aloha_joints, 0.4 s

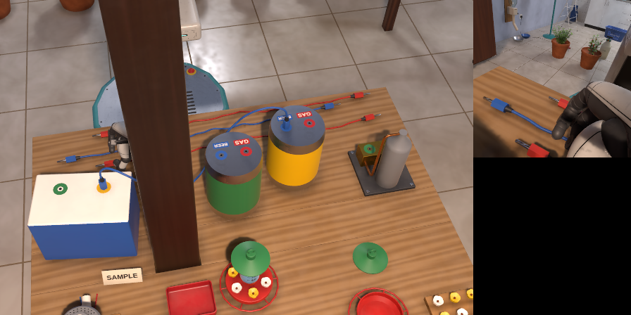R joints 3 67 51 -68 119 140, 675 -184 30, 7 -41 -91, -98 -18 0, 18, tips 24 38 154, 24 94 156, 9 62 105, -14 57 94, -30 55 84. Torso joints 459. Base. Camera 1889 -34 1563, -59 13 -79, 19 98 1
[0.050, 1.162, 0.884, -1.191, 2.085, 2.436, 0.14, 0.024, 0.038, 0.154, 0.024, 0.094, 0.156, 0.009, 0.062, 0.105, -0.014, 0.057, 0.094, -0.030, 0.055, 0.084, 0.459, 0.000, 0.000, 0.000]

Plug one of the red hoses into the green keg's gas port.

[0.052, 1.168, 0.892, -1.175, 2.063, 2.451, 0.13, 0.024, 0.038, 0.154, 0.024, 0.094, 0.156, 0.009, 0.062, 0.105, -0.014, 0.057, 0.094, -0.030, 0.055, 0.085, 0.459, 0.000, 0.000, 0.000]
